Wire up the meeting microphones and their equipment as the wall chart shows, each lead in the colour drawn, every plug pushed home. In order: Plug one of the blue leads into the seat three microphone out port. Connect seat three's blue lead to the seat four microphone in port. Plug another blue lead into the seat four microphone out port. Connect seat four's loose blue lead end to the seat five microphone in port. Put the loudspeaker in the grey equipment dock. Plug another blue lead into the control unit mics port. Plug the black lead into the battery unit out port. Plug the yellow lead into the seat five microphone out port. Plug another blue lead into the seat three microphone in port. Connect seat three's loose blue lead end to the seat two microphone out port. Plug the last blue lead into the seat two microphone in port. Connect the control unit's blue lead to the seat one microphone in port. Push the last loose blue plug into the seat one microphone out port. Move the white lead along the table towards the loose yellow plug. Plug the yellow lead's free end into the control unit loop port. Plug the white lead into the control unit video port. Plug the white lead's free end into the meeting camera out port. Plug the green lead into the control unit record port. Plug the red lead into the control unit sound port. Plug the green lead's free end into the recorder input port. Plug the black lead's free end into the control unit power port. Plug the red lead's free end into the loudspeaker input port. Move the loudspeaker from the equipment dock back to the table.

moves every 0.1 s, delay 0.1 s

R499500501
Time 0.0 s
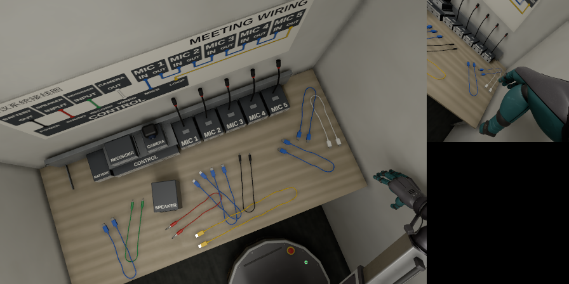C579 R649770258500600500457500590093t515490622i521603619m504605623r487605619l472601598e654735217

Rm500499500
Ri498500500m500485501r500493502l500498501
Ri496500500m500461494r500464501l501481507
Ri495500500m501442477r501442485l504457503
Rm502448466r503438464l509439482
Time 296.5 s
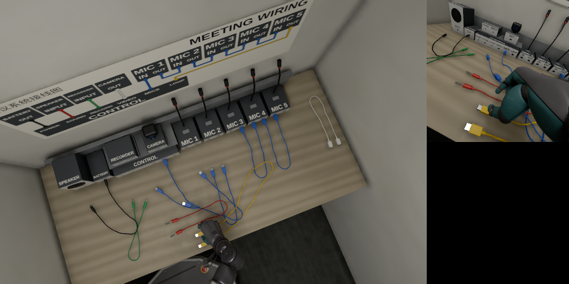C579 R487833213468594485459501591013t515525622i515570623m506537587r491531578l482532570e507778175

R514516485499488498500
R510511492499491499500
R506506497
hold
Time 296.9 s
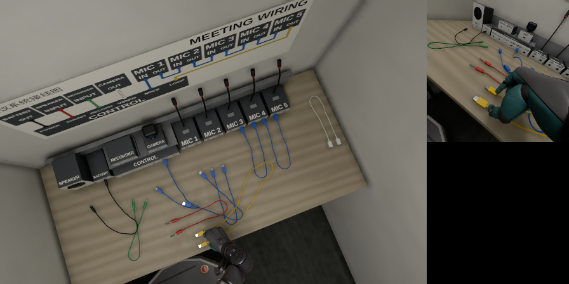C579 R494839205473594480443501582013t515525622i515570623m506537587r491531578l482532570e514784175

hold
hold
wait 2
R498500501
hold
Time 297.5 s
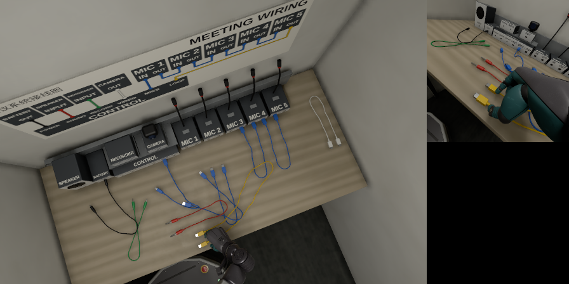C579 R494840205473594479443502582013t515525622i515570623m506537587r491531578l482532570e514784175

R499501501
hold
hold
hold
R498501499
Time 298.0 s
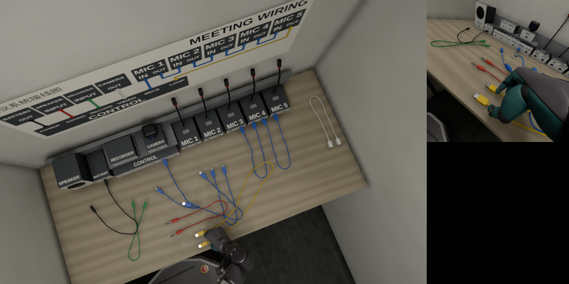C579 R494840205473594479443502582013t515525622i515570623m506537587r491531578l482532570e514784175

R497502498
R496502498499501499500
R496502498
R496503497
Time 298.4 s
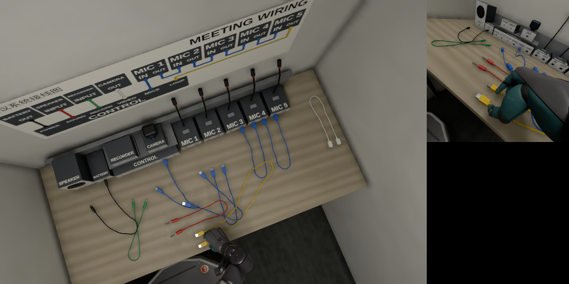C579 R493841204474594479444503583013t515525622i515570623m506537587r491531578l482532570e512784174

R496503497
R496502498
R496502498500501500500
R496503497
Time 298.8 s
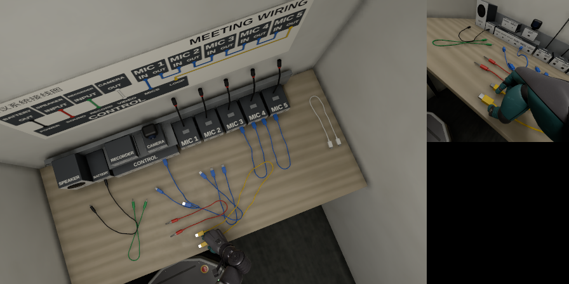C579 R491842203474594479444503583013t515525622i515570623m506537587r491531578l482532570e511785173

R496504497
R497504498
R497504498
R498504499
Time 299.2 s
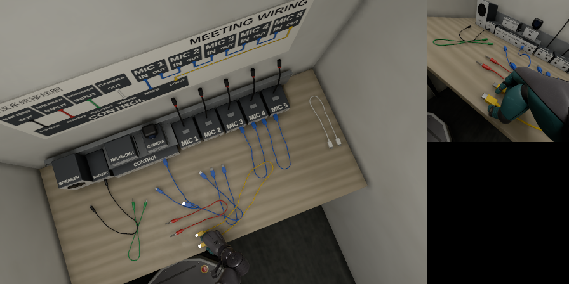C579 R490843201473594479445503583013t515525622i515570623m506537587r491531578l482532570e510786171

R498504499
R499505500
R499505500
R499505501
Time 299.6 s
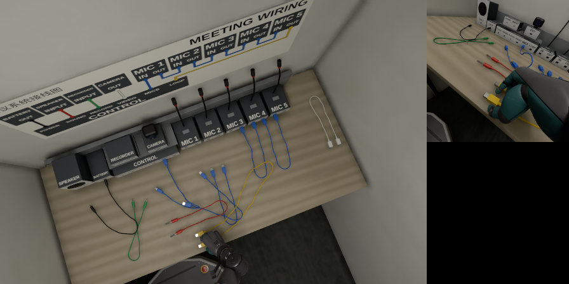C579 R489845201473594479445503583013t515525622i515570623m506537587r491531578l482532570e510788171

R499505501
R500504501
R500503500
R500502500
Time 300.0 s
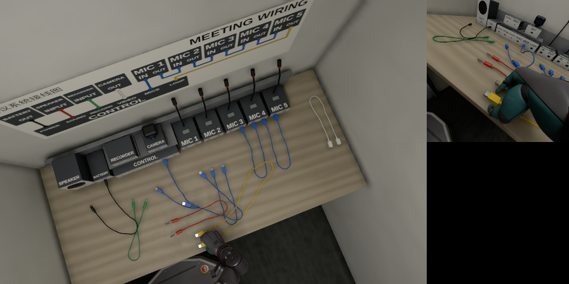C579 R489847200473594479445503583013t515525622i515570623m506537587r491531578l482532570e510789171

R500502501
hold
R499502501t499500500
Rt499505499i500498500m500499499r500500499
Rt500512497i501491499m500498496r500499496l501500497
Rt501519494i502484497l502499496
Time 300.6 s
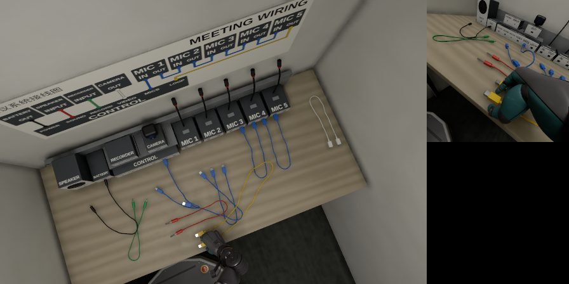C579 R489847201473594479445503583009t516529621i515569623m506536586r491531578l482532570e510789171

R499499500i502483496m500498496r500499496
R500497500t499490503i499507501m500501503r500501502l500501502
R500497501t499487503i499509501m500501503l500501502
R500498501t499486503i498510501
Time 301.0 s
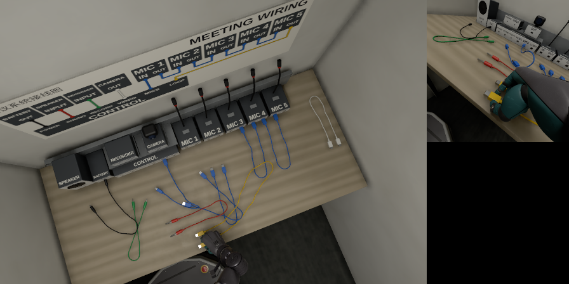C579 R489846201473594479445503583008t515529621i515568623m506535585r491531577l482532568e510789171

Rt500494501i500504500m500501501l500501502
Rt501500500i500499500
Rt500503500
Ri500499500
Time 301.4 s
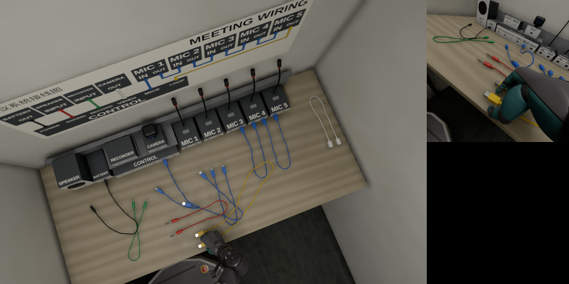C579 R489846201473594479445503583015t515523622i515571623m506536587r491532578l482533569e510788171

Rt500501500l500500501
R499501501500501501500
hold
R500500501500500500500
hold
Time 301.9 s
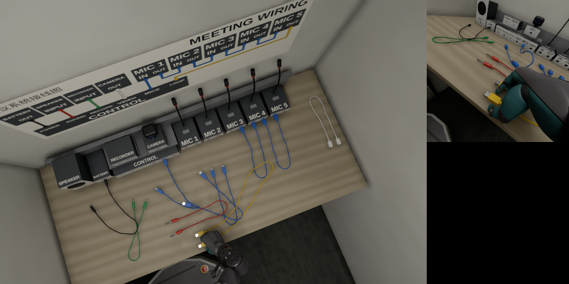C579 R489846201472594479445502584013t515525622i515570623m506536587r491532578l482532570e510789171

Rt500501500
Rt500505500i500497500
Rt500506500i500496500
Ri500495500
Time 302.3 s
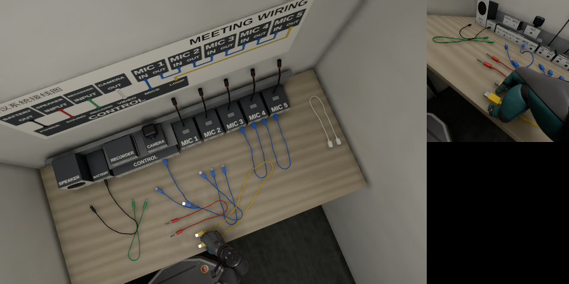C579 R489846201473594479445503583009t515528622i515568623m506536587r491532578l482532570e510789171

Rt500505500i501495500
Rt500505500i501495500
Rt500505499i501495499
Rt500505500i500495499
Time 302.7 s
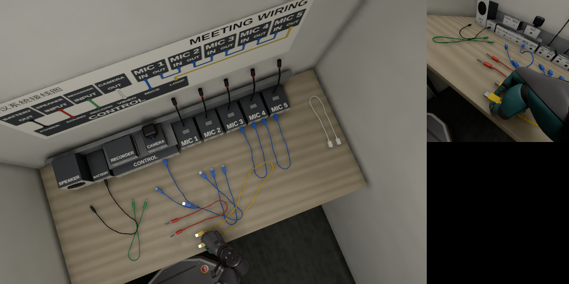C579 R489846201473594479445503583002t515533622i516563622m506536587r491532578l482532570e510789171

Rt501508497i501491498m500500499r500499499
Rt502519491i503480494m500498496r500499496l501499497
Rt504529484i506470488
Rt504529485i506470488m500498496r500499496l502499496
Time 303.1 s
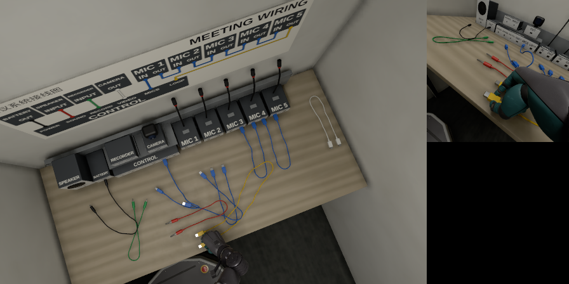C579 R489846201473594479445503583000t515535622i516561622m506535584r491531577l482532569e510789171

Rm500498496r500499496l502500496
Ri506469487m501498496r500499496l502500496
Rm501499496r500499496l501499496
Rm500499496r500499496l501498500
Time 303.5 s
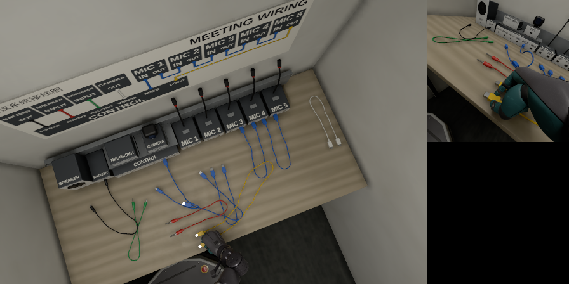C579 R489846201473594479445503583000t515536621i516561622m507533579r492530572l484531563e510789171

Rm500499497
hold
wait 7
R500491502
R502481504
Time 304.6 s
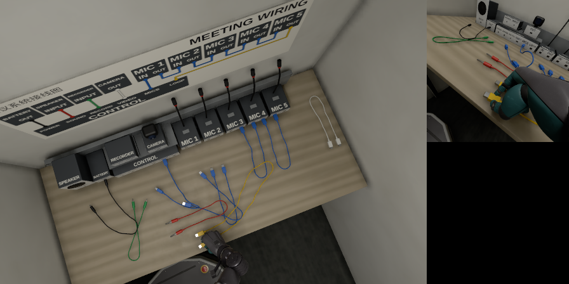C579 R490845201473594479445503583000t515536621i516561622m507532576r492529571l484529563e510788171

R504471508
R507463513500501500500
R508456517499503501500
R508452518499505502500
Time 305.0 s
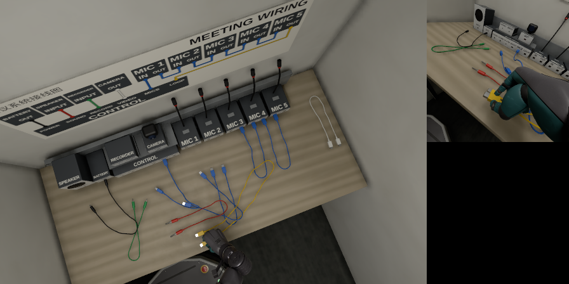C579 R492833205473594480446503584000t515536621i516561622m507532576r492529571l484529563e511779173

R506449518499506502500
R505450516499507502500
R504450515499507502500
R503451514499507502500
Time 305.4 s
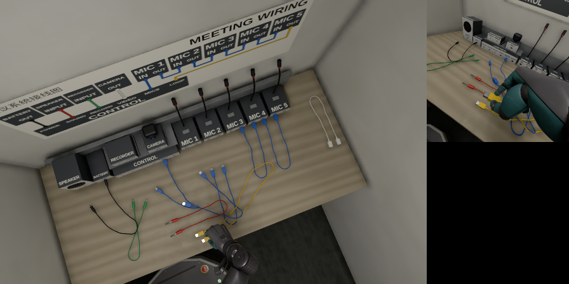C579 R494812211469593481453503588000t515536621i516561622m507532576r492529571l484529563e513763177

R502450513499507502500
R503450514499507502500
R504451516499507503500
R506452519499507503500
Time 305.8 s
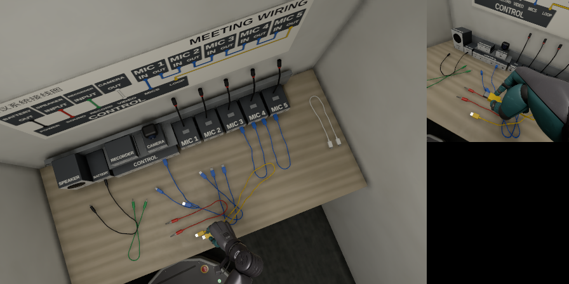C579 R496789218464592483463503593000t515536621i516561622m507532576r492529571l484529563e515743180

R506456519500506502500
R505461517500505502500
R504470513500504502500
R503476511500503501500
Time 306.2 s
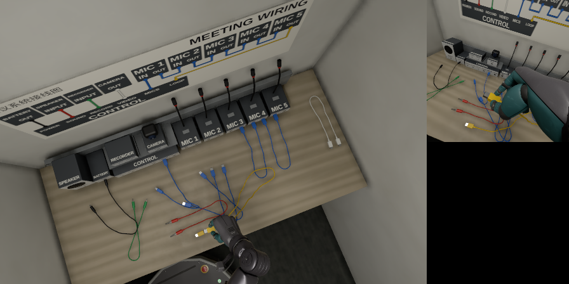C579 R498774224461591485470502595000t515536621i516561622m507532576r492529571l484529563e516733184

R501487507
hold
R499500501
hold
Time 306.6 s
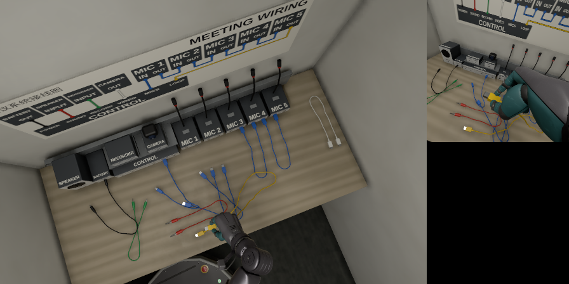C579 R499769226460591486472502596000t515536621i516561622m507532576r492529571l484529563e517728186

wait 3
B500497500
B499491500
B498483500
B496476500
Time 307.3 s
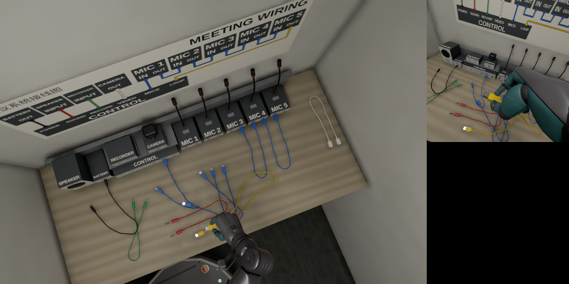C579 R500769226460591486472502596000t515536621i516561622m507532576r492529571l484529563e521728187

B496469500
B495463500
B495457500
B494453500
